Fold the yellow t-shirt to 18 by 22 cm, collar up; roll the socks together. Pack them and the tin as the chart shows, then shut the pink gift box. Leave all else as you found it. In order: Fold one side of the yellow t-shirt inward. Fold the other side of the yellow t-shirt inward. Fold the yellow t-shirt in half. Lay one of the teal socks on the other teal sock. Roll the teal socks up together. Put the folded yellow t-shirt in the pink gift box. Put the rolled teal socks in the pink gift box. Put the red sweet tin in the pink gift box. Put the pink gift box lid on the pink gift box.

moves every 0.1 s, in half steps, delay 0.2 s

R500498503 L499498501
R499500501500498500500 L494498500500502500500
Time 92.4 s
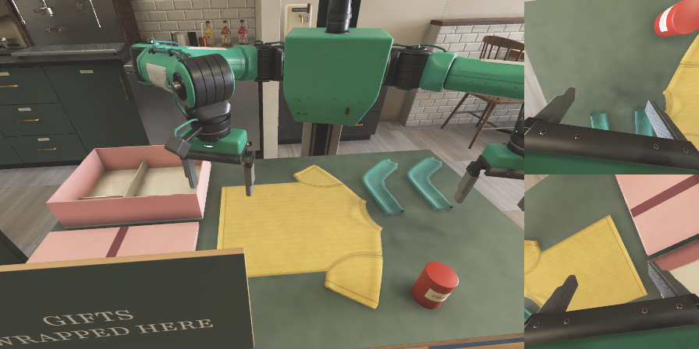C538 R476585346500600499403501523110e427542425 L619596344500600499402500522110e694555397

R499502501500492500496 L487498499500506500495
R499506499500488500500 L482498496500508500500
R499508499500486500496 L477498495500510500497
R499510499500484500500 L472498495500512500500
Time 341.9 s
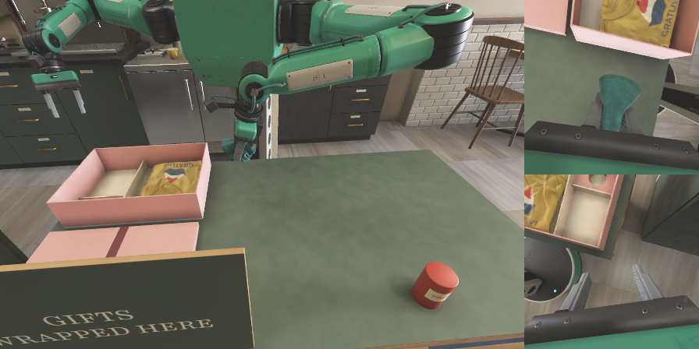C538 R337585444514593466412496452065e329514554 L474596396472595514495484599024e580524385

L407498520504502501500e401506465
L407496520503502503500e403504472
L407496520503504503500
L409498518504504501500
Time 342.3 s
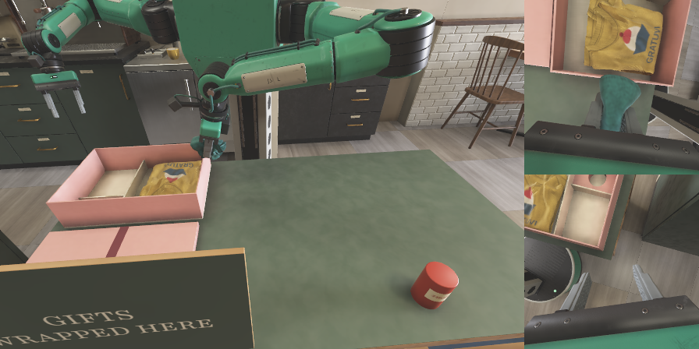C538 R337585444514593466412496452065e329514554 L453596400472594518497481598024e558525377

L409500518
L409500518504502501500e401508494
L407500520
L407500520503502500497
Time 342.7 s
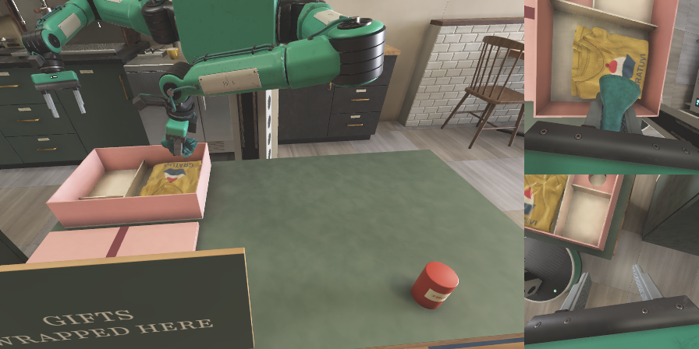C538 R337585444514593466412496452065e329514554 L432596404473594522500478597024e536528375

L409500521504502501500
L409502521
L413502519501500501500e414512518
L420504518504502501500e416512522
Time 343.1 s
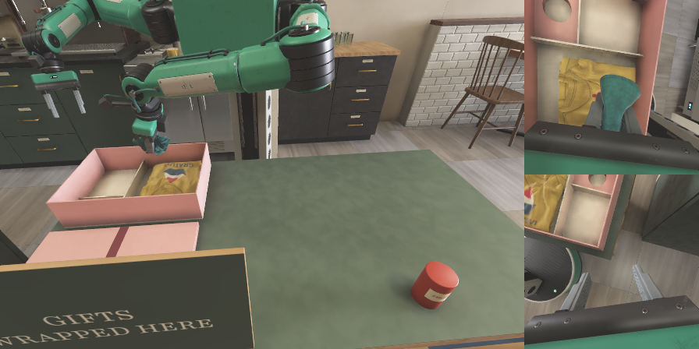C538 R337585444514593466412496452065e329514554 L413596408473593524501475597023e521530376

L424504516504502501500e421514525
L431504515
L437506514501502501500
L441506513504502501500
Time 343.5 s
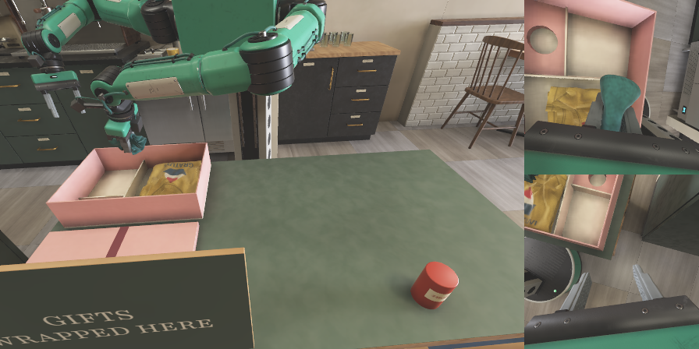C538 R337585444514593466412496452065e329514554 L393598412474593527502472596023e499534382

L447510510
L452522507
L456534508
L463546507e458524529
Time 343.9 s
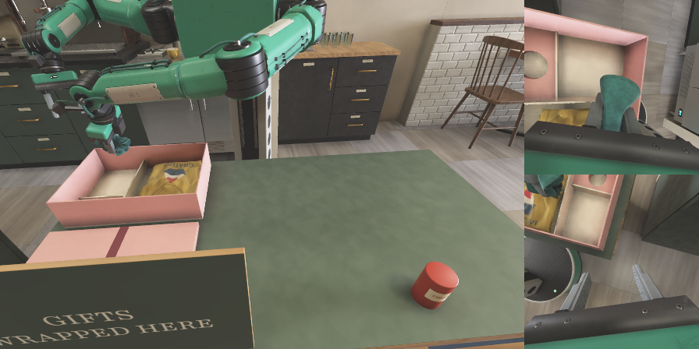C538 R337585444514593466412496452065e329514554 L382600414474592529503470595023e489537387

L472554504
L484550502
L494546503
L500542500
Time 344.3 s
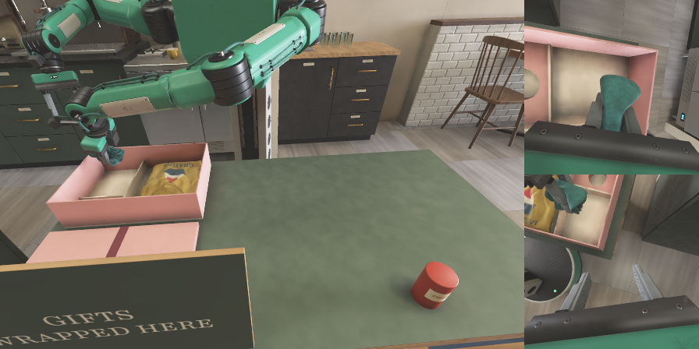C538 R337585444514593466412496452065e329514554 L374613415474592530503470595023e480545394

L501540501
L503538503
L503536503
L501530501e489514512
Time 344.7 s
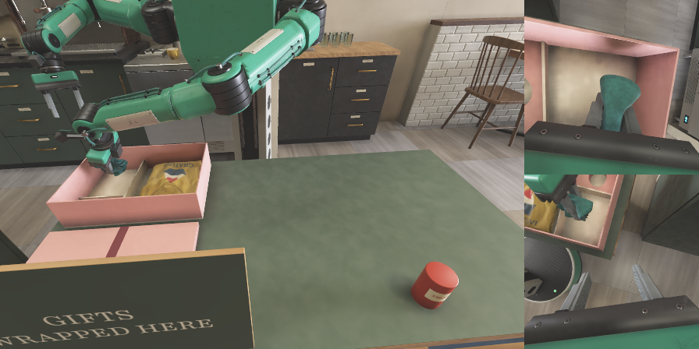C538 R337585444514593466412496452065e329514554 L373621415474592529503470595023e479550396

L501524501
L501512501
hold
hold
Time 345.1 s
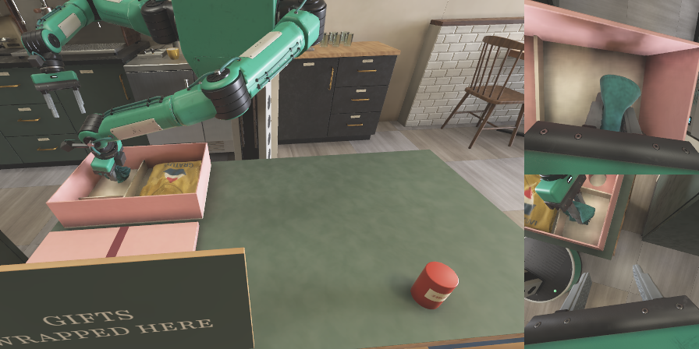C538 R337585444514593466412496452065e329514554 L373628415474592529503470596023e478554398

L503498500
hold
hold
hold
hold
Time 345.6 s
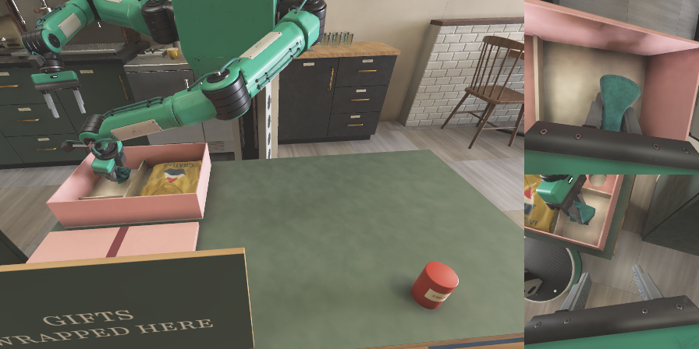C538 R337585444514593466412496452065e329514554 L373628415474592529503471596023e478554398

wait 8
L504502498
L506506497
L505508494
L504508496501502499500
L503508500
L501508501500500500500
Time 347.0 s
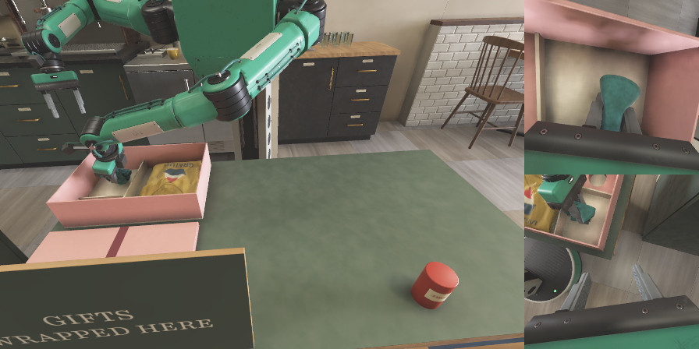C538 R337585444514593466412496452065e329514554 L374630414474592529503471596023e478555398

L501506501
L504506501
L504506501
L501506501
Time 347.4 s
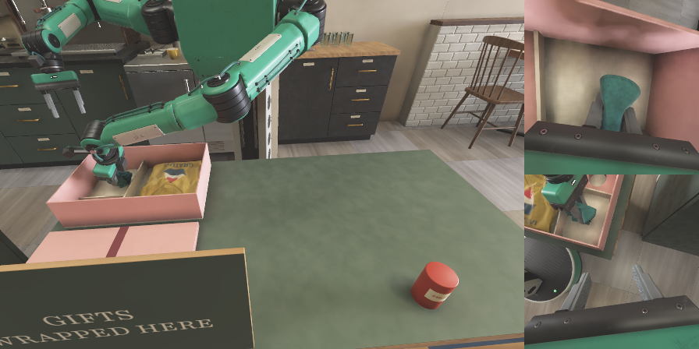C538 R337585444514593466412496452065e329514554 L374632414474592530503470595023e478557399

hold
L501498501
hold
hold
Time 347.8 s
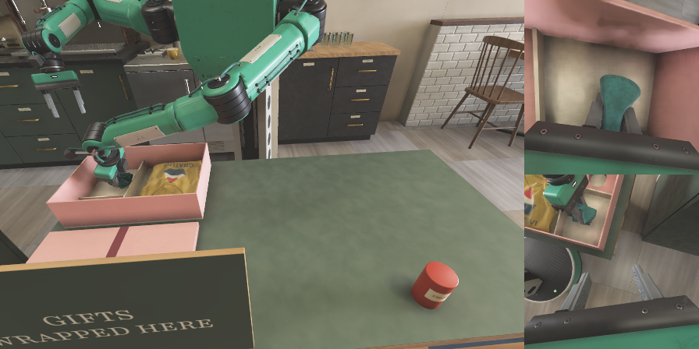C538 R337585444514593466412496452065e329514554 L374633413475592530503470595023e477557400

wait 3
L503496506499500501509
L502492510499500501520
L503494508500500500500
L503496511503500500511
L502494513
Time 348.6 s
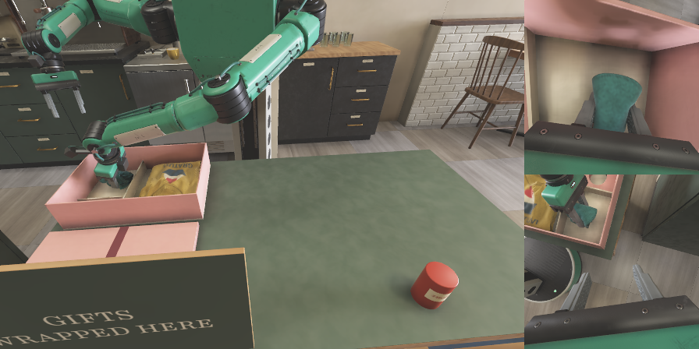C538 R337585444514593466412496452065e329514554 L374632415474592529503471596043e478557399

L503496511500500500510
L502496513
L502496510
hold
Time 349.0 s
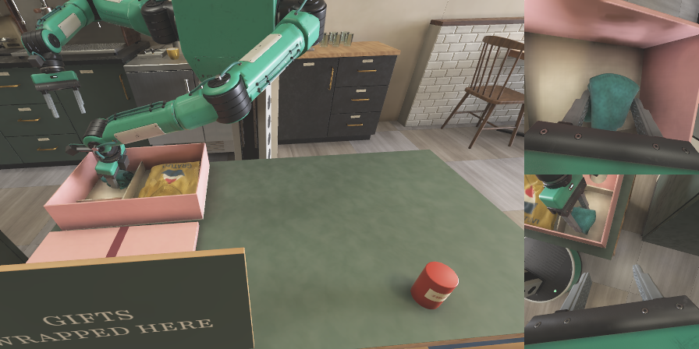C538 R337585444514593466412496452065e329514554 L374632417474592529503470595064e478556399

hold
hold
hold
hold
L504498501
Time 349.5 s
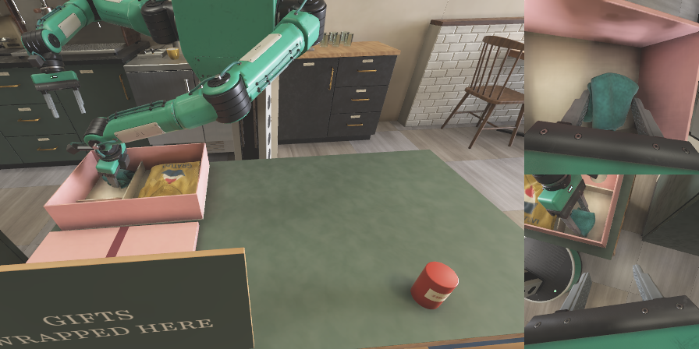C538 R337585444514593466412496452065e329514554 L374631418474592530503470595064e478556399

hold
L504498501
hold
hold
L504488498
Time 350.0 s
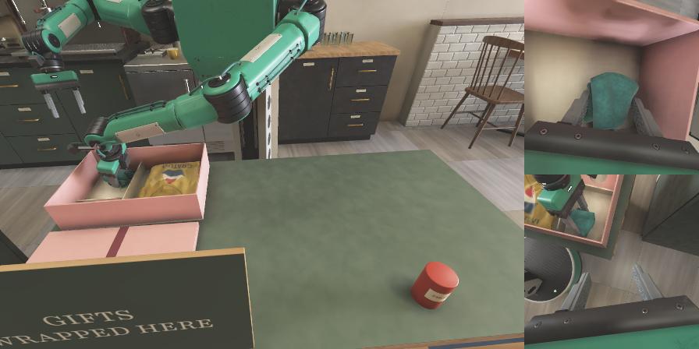C538 R337585444514593466412496452065e329514554 L374631418474592530503470595064e478556399

L507478496500500500505
L510472493
L511466491500500500503
L514460488
